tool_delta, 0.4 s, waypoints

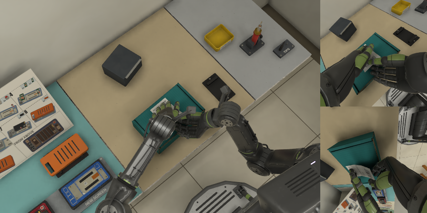R 43 1253 430, -95 25 17, 22 96 -16, 14, tips 15 32 124, 21 61 126, 4 62 125, -12 62 122, -27 64 110. L 44 1265 411, 39 91 -16, 34 -30 -89, 30, tips 56 -104 74, 27 -143 97, 4 -154 101, -18 -145 97, -40 -122 85. Base. Camera 1360, -1 93 36, 100 2 0

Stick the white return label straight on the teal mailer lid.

R500503500500500500502t500499500i500500500m500502501r500500500l500500500 L497500507494501498497t500500500i500500500m497505506r498503504l501501501 B500500500
